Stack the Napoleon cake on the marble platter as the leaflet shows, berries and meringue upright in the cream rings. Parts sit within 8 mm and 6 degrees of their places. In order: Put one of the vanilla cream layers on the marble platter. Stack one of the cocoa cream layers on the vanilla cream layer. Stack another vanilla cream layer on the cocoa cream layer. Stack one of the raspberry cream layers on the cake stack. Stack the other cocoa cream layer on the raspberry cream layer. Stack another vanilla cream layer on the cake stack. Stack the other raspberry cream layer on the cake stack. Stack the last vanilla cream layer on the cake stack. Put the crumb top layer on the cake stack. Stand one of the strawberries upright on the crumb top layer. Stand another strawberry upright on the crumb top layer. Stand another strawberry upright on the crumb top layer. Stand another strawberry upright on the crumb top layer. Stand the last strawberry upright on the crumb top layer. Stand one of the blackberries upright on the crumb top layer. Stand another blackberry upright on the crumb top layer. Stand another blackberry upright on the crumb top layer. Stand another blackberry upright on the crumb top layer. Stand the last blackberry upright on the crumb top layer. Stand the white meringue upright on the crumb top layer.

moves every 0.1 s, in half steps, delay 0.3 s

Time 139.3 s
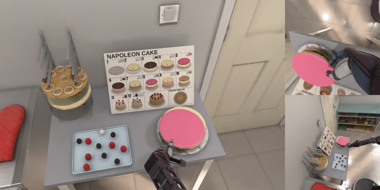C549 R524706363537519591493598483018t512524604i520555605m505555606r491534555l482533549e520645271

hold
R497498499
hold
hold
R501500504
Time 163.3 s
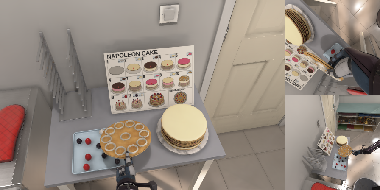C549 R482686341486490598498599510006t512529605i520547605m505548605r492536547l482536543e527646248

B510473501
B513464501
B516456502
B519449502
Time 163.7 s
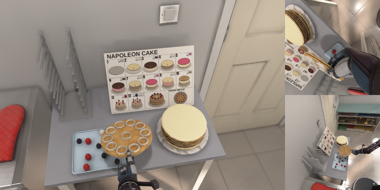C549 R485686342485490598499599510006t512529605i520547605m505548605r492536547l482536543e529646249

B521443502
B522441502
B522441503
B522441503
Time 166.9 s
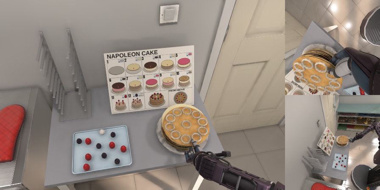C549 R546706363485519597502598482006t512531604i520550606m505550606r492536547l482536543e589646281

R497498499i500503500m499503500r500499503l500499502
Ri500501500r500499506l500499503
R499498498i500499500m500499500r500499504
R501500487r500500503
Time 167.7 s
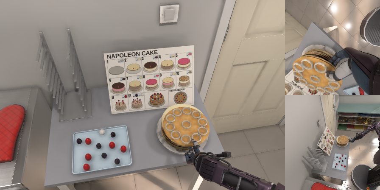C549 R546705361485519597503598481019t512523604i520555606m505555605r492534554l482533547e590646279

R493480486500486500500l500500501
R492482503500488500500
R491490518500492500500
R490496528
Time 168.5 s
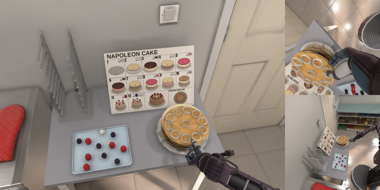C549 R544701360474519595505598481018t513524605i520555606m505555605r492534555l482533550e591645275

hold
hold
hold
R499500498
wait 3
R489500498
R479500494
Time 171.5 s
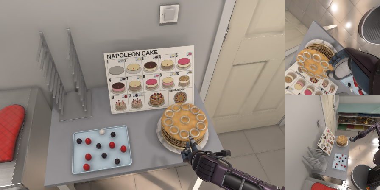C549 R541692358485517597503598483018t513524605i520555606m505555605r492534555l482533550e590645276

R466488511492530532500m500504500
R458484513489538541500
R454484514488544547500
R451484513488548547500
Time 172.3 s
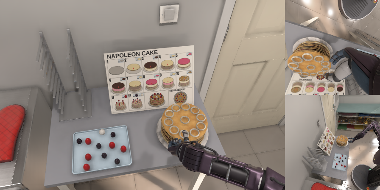C549 R530688362517528594454587483034t513516605i520563606m505563605r492534555l482533550e584641293

R444492499486550543500
R441492498486550543500
R440492497486550543500
R441494494486550543500
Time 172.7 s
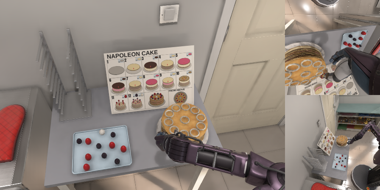C549 R521686363534543584428569494034t513516605i520563606m505563605r492534555l482533550e580641301

R440492492484552542500e458484542
R437492489486554540500e457466540
R435492486488554539500e451450538
R435494486487554538500e448450534
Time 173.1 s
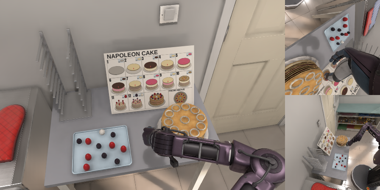C549 R509686362545563563412544518034t513516605i520563606m505563605r492534555l482533550e572642311

R435492486486554540500e447446528
R437494484488554539500e446448524
R436496483488554539500e442448522
R434498484488554537500e438456522
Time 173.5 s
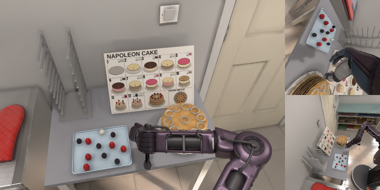C549 R495685358543583536417521552034t513516605i520563606m505563605r492534555l482533550e559630320

R432500485491556537500e435464522
R433502482493556536500e430464518
R435502481492556534500e428460512
R438502483492550532500e435470510
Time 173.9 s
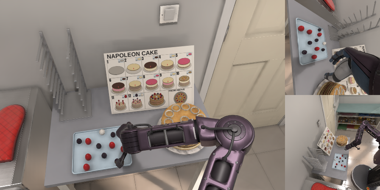C549 R481685355528595514440506580034t513516605i520563606m505563605r492534555l482533550e546621325

R448502487493542529500e447480507
R464502490496530522500e461484502
R478502493497518514500e476488499
R489500495499510506500
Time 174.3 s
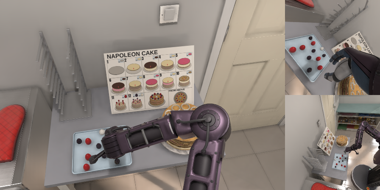C549 R469685352511599503469500595034t513516605i520563606m505563605r492534555l482533550e535615327

hold
hold
hold
R503508505
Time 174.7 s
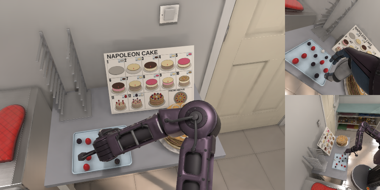C549 R464686350500600500484500599034t513516605i520563606m505563605r492534555l482533550e529613328

R507522514
R513544527
R521562539
R528576549e517554515
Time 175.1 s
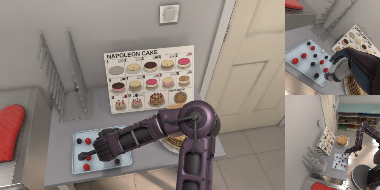C549 R464687351500600500485500599034t513516605i520563606m505563605r492534555l482533550e529613328

R531582554e514560514
R529582550e513560513
R526574545e511554509
R519554533
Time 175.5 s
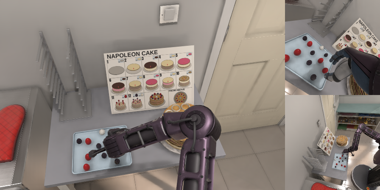C549 R469700360500600500484500599034t513516605i520563606m505563605r492534555l482533550e532622331

R512532521
R504514507
hold
R499498498
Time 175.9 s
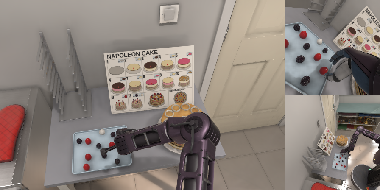C549 R474714368500600500484501599034t513516605i520563606m505563605r492534555l482533550e534633333

hold
R497500499
R497508499
R498518497
R498528497
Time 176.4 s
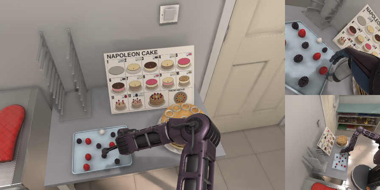C549 R475715369500600500484500599034t513516605i520563606m505563605r492534555l482533550e535635333

R499534498
R499534498
R499524498
R499514498
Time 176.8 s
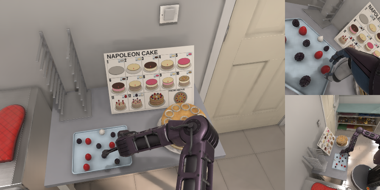C549 R475719369500600500484500599034t513516605i520563606m505563605r492534555l482533550e534637333

hold
hold
R496498498t500507500i500494500m500495500
hold
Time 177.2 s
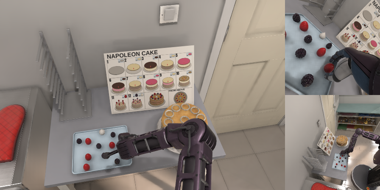C549 R475724369500600500484500599034t513516605i520563606m505563605r492534555l482533550e534642334

Rt500506500i500494500m500495500
Rt500505500i500494500m500495500
Rt500500499i500499500m500495500
Rm500495500
Rt500506499i500495499m500499500
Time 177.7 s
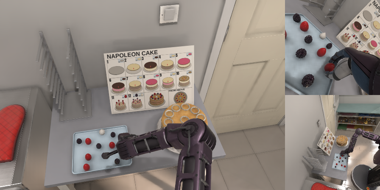C549 R474724369500600500484500599024t513521605i520558606m505558605r492534555l482533550e534642334

Rt500509499m500500499r500500498l500501498
R499498498
R499488498t501507499i499496499m500498499r500500498e502484499
R499472498r500500498l500500498e503474498
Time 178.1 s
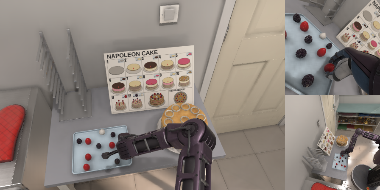C549 R474724369500600500484500599022t513521605i520556606m505555606r492534555l482533550e534642334

R502448499r500500498e508460494
R509430503e517446489
R531426513e535442481
R554432524e550446474
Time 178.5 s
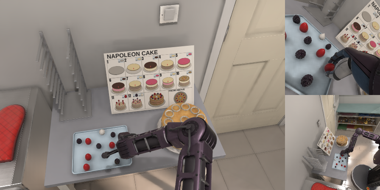C549 R475720369500600500484500599021t512522605i520556606m505556605r492534552l482533547e534637333

R574440532500498500500e567466467
R585444537e575480462
R589448539
R590452541e564492462
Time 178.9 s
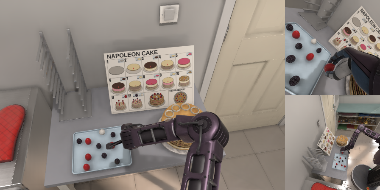C549 R481707371500600500484500599021t512522605i520556606m505556605r492534552l482533546e540629330

R594460543e562506463
R595470542t502507499e553506464
R597482544e540506471
R598488545e532508476
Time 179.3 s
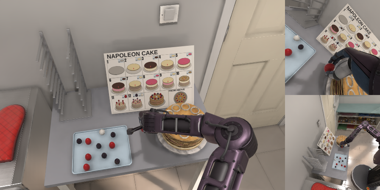C549 R502696381500600500484500599021t512522605i520556606m505556605r492534552l482533546e558626320

R598494545e527514482
R600496546e522518486
R599498544e516524492
R598500543e511530498
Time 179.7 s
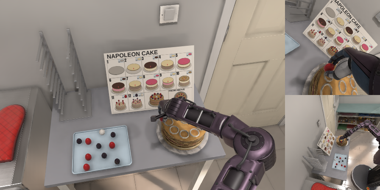C549 R519692389500600500484500599021t513522605i520556606m505556605r492534552l482533546e564627316

R592500540e504530502
R581502535
R555504526
R533506514
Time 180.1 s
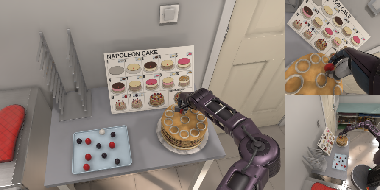C549 R540692398500600500484500599021t513522605i520556606m505556605r492534552l482533546e567632314

R513504506
R503500501502502499500
R499498498
hold
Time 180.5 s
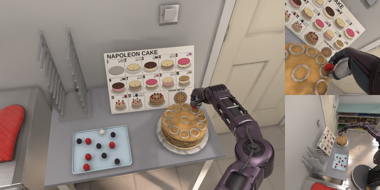C549 R554693404500600500483500599021t513522605i520556606m505556605r492534552l482533546e566637316

hold
hold
R496498498
R496496498
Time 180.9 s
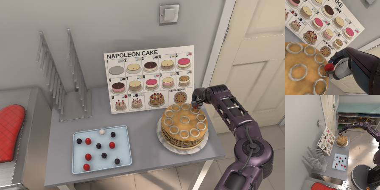C549 R554694404500600500484500599021t513522605i520556606m505556605r492534552l482533546e566637316

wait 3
R496506498
R495514496
R495522496500498500500
R497522495
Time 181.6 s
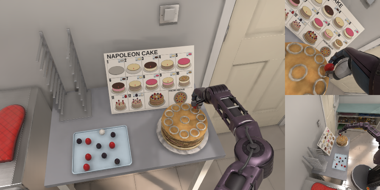C549 R554694404500600500484500599021t513522605i520556606m505556605r492534552l482533546e566637316

R498518497
R498514497t501505499m500499500
Rt500502500i500499500
Rt500499500i500501500m500501500
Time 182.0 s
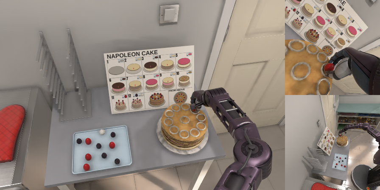C549 R554699404500600500483500599021t513522605i520556606m505556605r492534552l482533546e566640316

Rt500497500i500503500m500503500
Rt500495500i500505500m500505500
Rt500495499i500505499m500506499r500500502l500500501
Rt500498499i500503499m500502499l501499502
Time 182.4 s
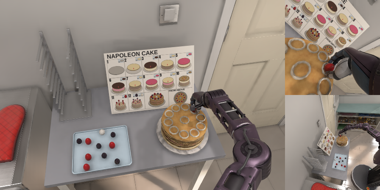C549 R554699404500600500484500599023t512521605i520557606m505557606r492534552l482533546e566640316

Ri500500499
R499496498m500499501r500500502
R499486498l500500501
R496472498l500500501
R489456495r500500501l500500501
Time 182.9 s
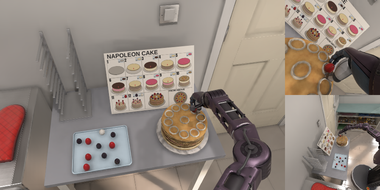C549 R554699404500600500483500599032t512517604i520562605m505561605r492534553l482532548e566640316

R480448492500498500500t500498500i499502500m500502499e502464492
R458460484500496500500e501466494
R431480476500492500500m500502500e501474494
R408494467500488500500e498476497
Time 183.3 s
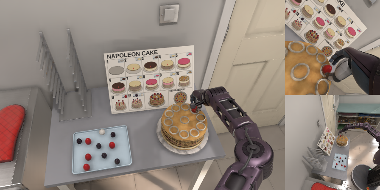C549 R553695404500600500483500599031t513517604i520561605m505561606r492534555l482532549e567638316

R396498463500486500500
R390498461500486500500
R387498460500486500500
R390500461500486500500
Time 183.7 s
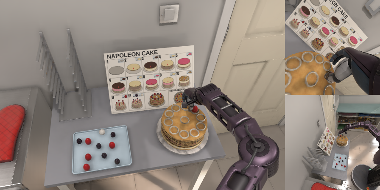C549 R541690400500600501478499598035t512515604i519563605m505563605r492534555l482532550e567631315

R390506461498486501500e467482522
R390512461498484501500e460486527
R391518462500484500500e457494529
R391528462500482500500e455506530
